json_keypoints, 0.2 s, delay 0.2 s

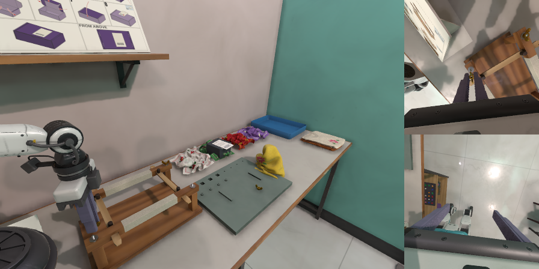R 416 -145 416, 0 0 -100, 0 -100 0, 128. L 148 532 186, 0 0 -100, 44 90 0, 14. Base. Head 49 24. Camera 131 69 610, 60 69 -41, 75 -66 0
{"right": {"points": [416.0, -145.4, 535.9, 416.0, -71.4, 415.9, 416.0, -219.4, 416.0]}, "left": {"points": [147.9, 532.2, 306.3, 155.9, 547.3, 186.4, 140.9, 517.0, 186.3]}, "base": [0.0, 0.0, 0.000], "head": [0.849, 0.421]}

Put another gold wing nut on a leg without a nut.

{"right": {"points": [416.0, -145.2, 535.6, 416.0, -71.3, 415.5, 416.0, -219.3, 415.6]}, "left": {"points": [147.6, 532.5, 304.1, 152.3, 541.7, 184.1, 143.3, 523.6, 184.1]}, "base": [-0.1, 0.0, 0.000]}
